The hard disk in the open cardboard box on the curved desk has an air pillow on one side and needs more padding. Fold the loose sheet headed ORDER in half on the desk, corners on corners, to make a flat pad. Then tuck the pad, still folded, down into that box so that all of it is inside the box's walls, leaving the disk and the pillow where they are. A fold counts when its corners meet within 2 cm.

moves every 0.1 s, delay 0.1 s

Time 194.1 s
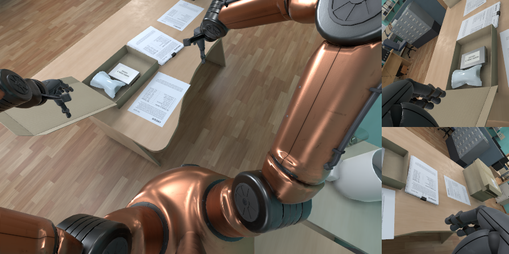C564 R505614381501600499473501596081t513490603i518589604m503590605r489590602e550529302 L400617328500600499526499403081t513510603i518411604m503411605r489410602e423520249

hold
Lt506497501i500497499m500499500
Lt531478501i501492497m500492499r500497499
Lt548452489i503479488m500481496r499489496
Lt542431472i504474481m500470487r497477487
Lt510426460i504477481m500472483r496474483
Lt489447468i502488488m500485489
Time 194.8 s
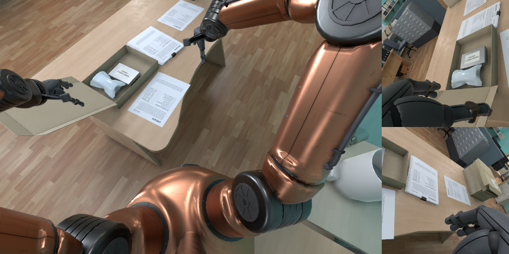C564 R505614381501600499473501596081t513490603i518589604m503590605r489590602e550529302 L400617328500600499526499404064t561468595i520392594m503391601r488398597e423520249

Lt483471482m500492493
Lt488488492i500497496m500496496r499496496
Lm500496497
Re496498499 Lt496498499
Re490496497 Lr500499498
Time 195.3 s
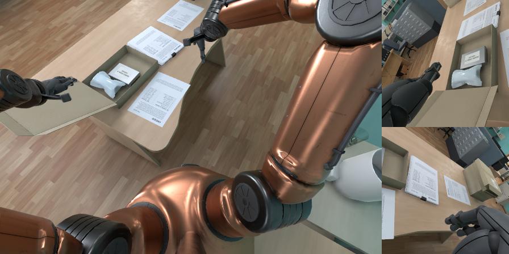C564 R505614381501600499473501596081t513490603i518589604m503590605r489590602e550529302 L400617328500600499526499404024t549413562i522382585m503372586r485378582e423520249

Re486494495 Lt499500501m500499499
Re485494495 Lm500499498
Re485495495 Lr500499499
Re486496496 Lr500498498
Re486496496 Lm500499498r500499498
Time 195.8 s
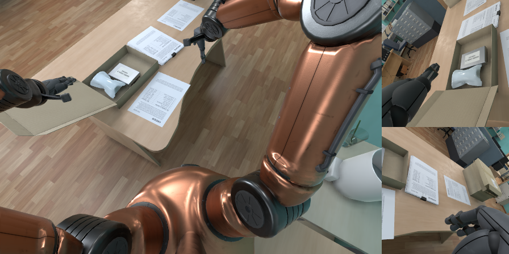C564 R505614381501600499473501596081t513490603i518589604m503590605r489590602e543527300 L400617328500600499526499404024t547413562i522382585m503371586r485379583e423520249

Re487497496 Lm500499498r500498498
Re488498497 Lr500500499
Re488498497 Lr500501500
Re488498497 Lr500501501
R500500499e489498497
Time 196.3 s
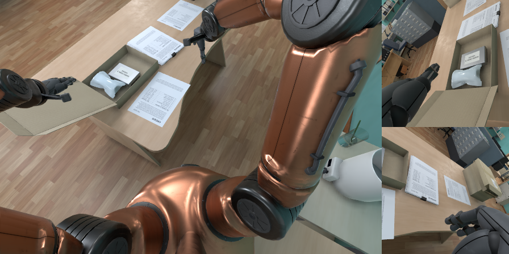C564 R505614381501600499474501596081t513490603i518589604m503590605r489590602e536525298 L400617328500600499526499404023t547413562i522382585m503373589r485378581e423520249

Re489499498
Re489499498
R500500500e490500498
Re490500498
Re490500498
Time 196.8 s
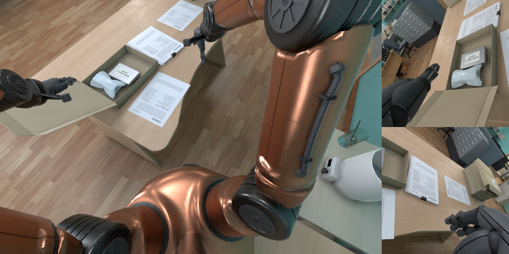C564 R505614381501600499474501596081t513490603i518589604m503590605r489590602e530524297 L400617328500600499526499404023t547413562i522382584m503373589r485378582e423520249

R500502500502499501500t500507501i500492501m500492500r500492500 L502501501500501500500
R501512503508497504500t500512501i500488501m500488500r500488500 L508509504501503500500
R504521505514497507500t500513501i500487500m500488500r500488500 L515517508502505500500
R505524506517496508500t500512500i500489500m500488500r500488500 L520524513502507500500
R503523506518495508500t500511500i500488500m500488500r500488500 L523528515503509500500
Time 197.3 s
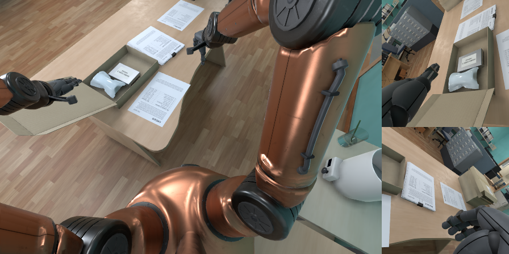C564 R505619383495599510471489595065t513500605i518577605m503579605r490579602e535526300 L403621330500600501522501403023t547413562i522382584m503373589r485378582e422521252

R502524507519495509500t500512500i500489500m500488500r500488500 L525531516503510501500
R502527506519495511500t500506500i500497500m500499500r500494500e530533531 L526533518503510500500
R503528507520494511500t501519497i500490499m500495499r500495500e526539533 L528534519503511500500
R504529508520494511500t500503500i500498500m500496500 L529533520504511500500
R503529507520494510500t501509498i500493499m500494499r500498500 L529531521504511500500
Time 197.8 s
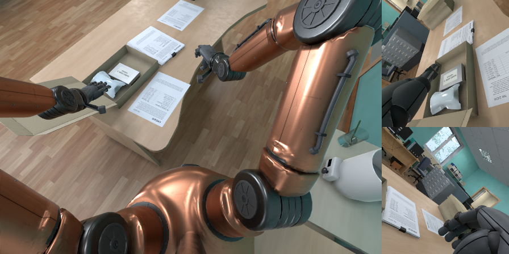C564 R506633387476587543467452581037t513516604i518564605m503567605r490565602e552541315 L417638340500600505504505400023t547413562i522381584m503373589r485378582e416530268

R503529507520495510500t500494501i500502500m500498500 L529529521504511500500
R504530507520495510500 L530527522504512499500
R504530507520495510500 L532524523503513499500
R503530508521495510500 L532521525503513499500
R503530508521494510500 L533518526504512499500
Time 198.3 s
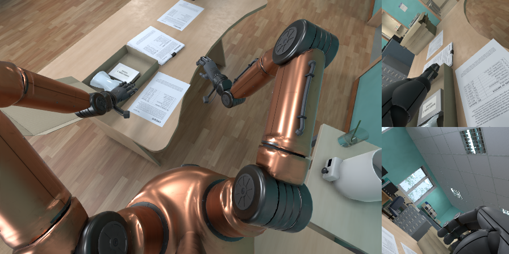C564 R507649392456560567473420554033t513517605i518562605m503562605r490563602e558571330 L434654352503599512481512402023t547413562i522381584m503373588r485378582e415545285

R504530508520494510500 L534517526504513499500
R504529508519495510500 L534516526504513499500i500499499
R502522505514497507500 L530515524504511499500
R500509502507498503500 L526512521503510499500i501498498
R500500500 L516507513502507499500
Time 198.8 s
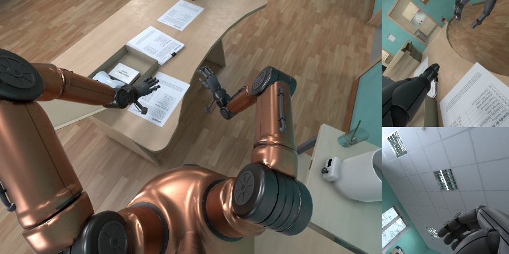C564 R508663396442526577485403521034t513516605i518562605m503562605r490563602e557606333 L452663366508598517460519410023t547413562i522381583m503373588r485378582e416560297

L506503505
Li500499499
hold
hold
R500502500 L500501499
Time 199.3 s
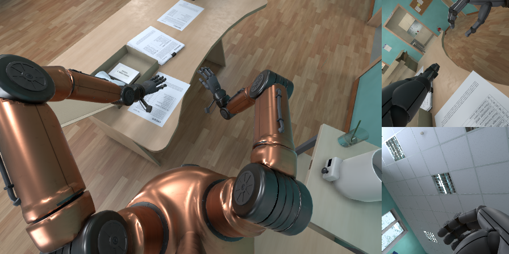C564 R508663396441524577485403519034t513516605i518562605m503562605r490563602e557607333 L456666370510598518454521413024t547413562i523379581m503373588r485378582e416565300

R500507500e500507500 L500507499e502505501
R500514500e500514500 L500514500e502513501
R500520500e500520500 L500520500e501520501
R500524500e499525500 L500524500e500524501
R500524500e499524500 L500524500e500524501
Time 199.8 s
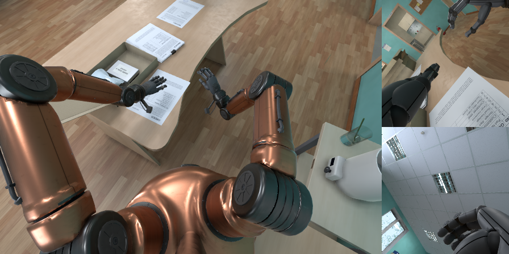C564 R508664396441524577485403519034t513516605i518562605m503562605r490563602e557607333 L456667370510598518454521413024t547413562i523379581m503373588r485378582e416564300

R500523500e500523500 L500523500e500522501
R500519499e500519500 L500519499e500519500
R500518499e500518500 L500518499e500518500
R500517500e500517500 L500517500e500517499
R500519500e500519500 L500519500e500519500
